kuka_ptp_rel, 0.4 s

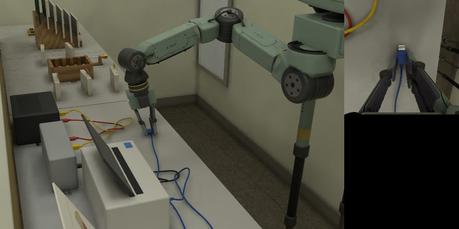R joints 81 108 -102 99 -70 88 108, 614 -280 21, -21 1 -98, -97 8 21, 17. Torso joints 566. Base. Camera 1025 1044 666, -32 -86 -39, -94 34 1

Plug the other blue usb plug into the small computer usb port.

PTP_REL {A1 0.14, A2 -0.14, A3 0.12, A4 -0.17, A5 0.23, A6 0.02, A7 -0.31}
GRIP(0.0)
